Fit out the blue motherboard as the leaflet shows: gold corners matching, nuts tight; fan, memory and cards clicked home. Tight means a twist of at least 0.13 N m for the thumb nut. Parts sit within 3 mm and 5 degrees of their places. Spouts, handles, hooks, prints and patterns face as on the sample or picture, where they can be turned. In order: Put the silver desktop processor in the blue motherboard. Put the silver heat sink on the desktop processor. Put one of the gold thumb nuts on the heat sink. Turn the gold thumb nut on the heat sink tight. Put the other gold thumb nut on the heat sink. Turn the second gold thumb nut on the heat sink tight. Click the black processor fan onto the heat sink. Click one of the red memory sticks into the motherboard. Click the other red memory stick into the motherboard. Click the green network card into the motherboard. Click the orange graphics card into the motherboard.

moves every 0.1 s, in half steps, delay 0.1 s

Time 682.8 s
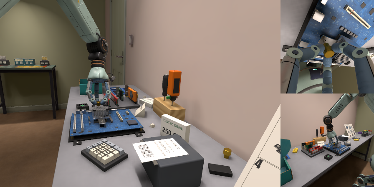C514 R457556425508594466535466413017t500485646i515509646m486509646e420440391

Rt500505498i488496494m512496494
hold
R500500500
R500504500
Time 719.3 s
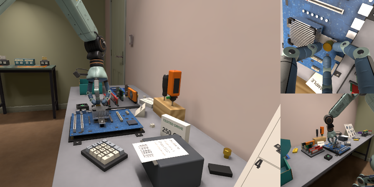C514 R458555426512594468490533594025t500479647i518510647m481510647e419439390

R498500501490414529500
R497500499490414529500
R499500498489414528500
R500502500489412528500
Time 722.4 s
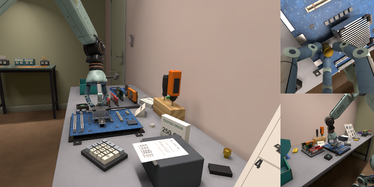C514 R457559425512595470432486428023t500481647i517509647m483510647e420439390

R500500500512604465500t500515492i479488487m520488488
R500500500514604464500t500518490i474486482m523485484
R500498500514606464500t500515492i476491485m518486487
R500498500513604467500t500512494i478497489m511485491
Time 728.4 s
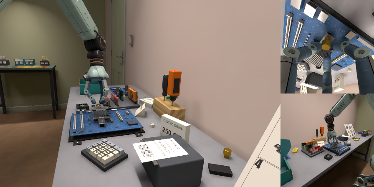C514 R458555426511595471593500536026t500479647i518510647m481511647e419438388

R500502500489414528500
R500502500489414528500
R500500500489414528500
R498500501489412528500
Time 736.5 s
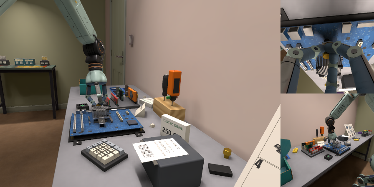C514 R457560426512595472595481476008t500487645i510496642m509509635e420439390

R497502486508566480500t500501500i500510503m480497510
R497502486506566481500i500510503
R496502487506566481500t500501500m479497510
R496502487506568481500
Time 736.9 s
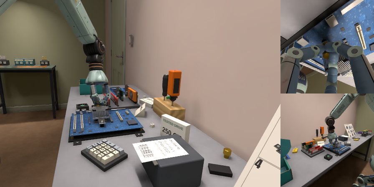C514 R458559426512595473564471429010t500486646i511496642m510509635e420439389

R493502486506568481500i500511504m478498511
R490502485506566481500
R490502485506568481500t500499500i501513504m478500511
R488502486506564481500t500498500i504509504m477507512
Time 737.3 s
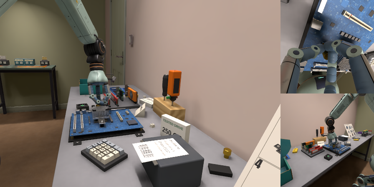C514 R459560426513595473519471406010t500487646i513494643m510505635e420439389

R487502486504540489500m473510514
Rt500499501m467513517
R487502491498502501500m461515518
Ri497502499m456517518
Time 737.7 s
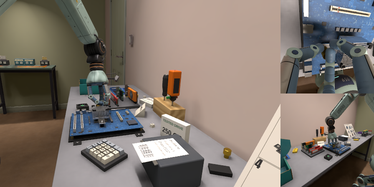C514 R459560425513595473494473404013t500484647i519502647m509501633e420439389

R497498499500500500500m451518519
Ri496502500m446520519
Ri496502500m444520516
Ri497502500m442521514
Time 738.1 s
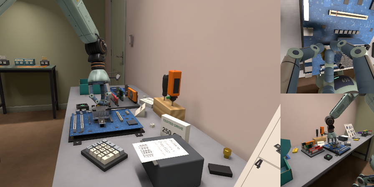C514 R461558426513595473493474404009t500484647i517505647m503503638e420439389

Ri497502499m441520513
Rt500499499i499502499m440520512
R482506491t500494500i504504500m436522510
R480504492t500494500m436521510
R480498492i504503500m436520509
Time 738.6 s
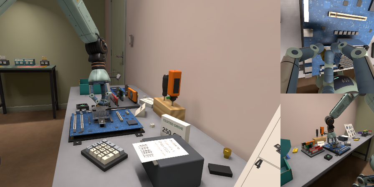C514 R461558426514595474493474404009t500483647i515508647m501503639e420439389

R478490491
R476484492m437519509
R474480493m438520508
R474484493
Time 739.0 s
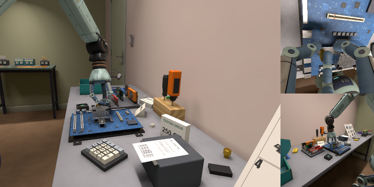C514 R462557426514595473493474404016t500478647i519511647m495502641e420438388

Rm481509501
Rm526494498
R503500501m536490498
Rm529493497
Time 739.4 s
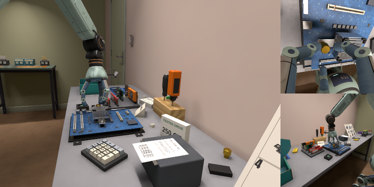C514 R458555425513595473494473404047t500478647i519511647m452518650e418437387

Rm515497497
R499498498503486505500
R499498498507464514500
R498498496511452517500
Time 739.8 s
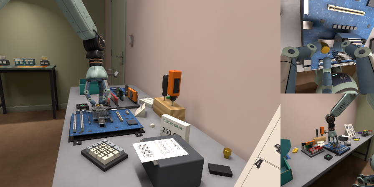C514 R458555425512596474498474403028t500478647i519511647m480511647e418436386

R498496496511450517500
R498496496510450515500
R498498496512452514500
R498498496510466511500
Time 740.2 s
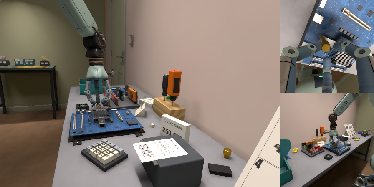C514 R458554425508598485536483408028t500478647i519511647m480511647e418434381

R500500500504484505500
hold
hold
R500508500
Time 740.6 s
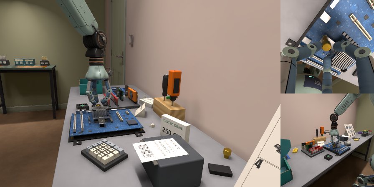C514 R458554425506599490551489415028t500478647i519511647m480511647e418433379

R500516500499502498500
R500520500
R500520500
R499514498
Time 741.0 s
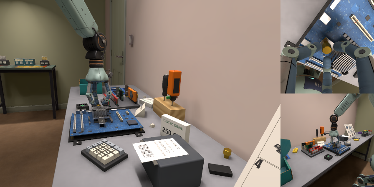C514 R458557425506599490550488414028t500478647i519511647m480511647e418434381

R499508498
hold
hold
Rm500502501
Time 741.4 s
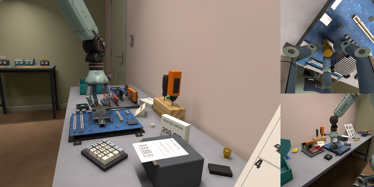C514 R458559425506599489550488414027t500478647i519511647m481509647e419435382

Rm500503501
Rt500505500i496497500m505500500
Rm505499500
Rt500506500i495497500m505498500
Rt500503498i496498498m504498498
Rt500510495i488493493m512493493
Rt500515492i482490488m519489488
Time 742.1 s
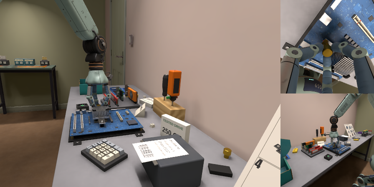C514 R458559425506599490550488414018t500483647i515509647m485508647e419435382

Ri482490489
Rt500517491i480489487m520489487
Rt500517491i479488487m521488486
Rt500518491i478487486m522488486
Rt500518490m522488485
Ri478487485m523487485
hold
Ri477486485m523487484
R502496499t500519490i477486484m524487484
Rt500519489m524487483
Rt500521488i475486482m525486482
Ri475485482m526486481
hold
R501496502500506500500
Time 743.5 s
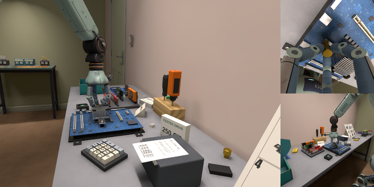C514 R458559424506599490550488414015t500485646i514508646m487507646e419435382

R501496502500518500500m526486482
R503496501500528500500
R504496503500532500500
R504496503500532500500
